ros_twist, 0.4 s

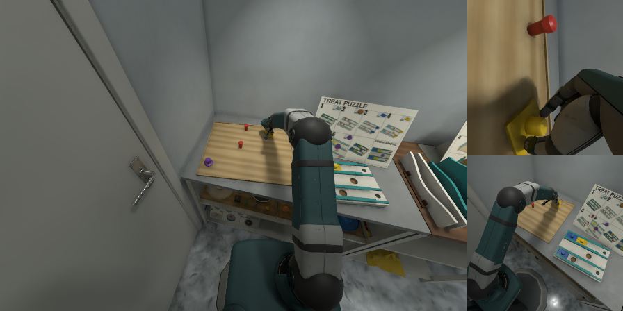R 791 62 31, 30 -38 -87, 78 63 0, 19, tips 15 22 124, 15 70 125, 6 43 74. Base. Camera 17 184 678, 64 9 -76, 14 -99 0

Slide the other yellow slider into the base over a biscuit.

twist: {linear: {x: 0.000, y: 0.000, z: 0.000}, angular: {x: 0.00, y: 0.00, z: 0.00}}
gripper: {position: 0.006}
thumb: {thumb_x: 0.000, thumb_y: 0.010, thumb_z: 0.000}
index: {index_x: 0.000, index_y: -0.013, index_z: 0.002}
middle: {middle_x: 0.000, middle_y: 0.000, middle_z: 0.000}
cmd_vel: {linear: {x: 0.000, y: 0.000}, angular: {z: 0.000}}
